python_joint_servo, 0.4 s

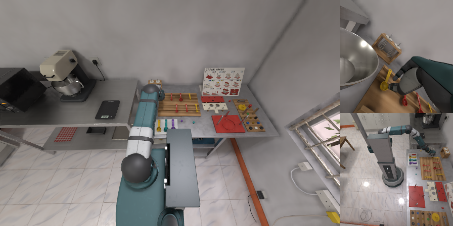R joints 94 75 69 -16 -2, 23 -741 81, -4 -26 -97, -4 -96 26, 3, tips 15 34 124, 16 60 125, 6 43 74. Torso joints 779. Base. Head -90 53. Camera -60 99 922, 0 -60 -80, -100 0 0
arm.servo_j([1.640, 1.305, 1.200, -0.272, -0.034])
arm.gripper.move(0.003)
arm.move_thumb(0.015, 0.034, 0.124)
arm.move_index(0.016, 0.060, 0.125)
arm.move_middle(0.006, 0.043, 0.074)
torso.move(0.779)
base.move(0.000, 0.000, 0.000)
head.move(-1.572, 0.925)

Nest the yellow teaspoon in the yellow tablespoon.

arm.servo_j([1.641, 1.411, 1.110, -0.288, -0.022])
arm.move_index(0.015, 0.061, 0.125)
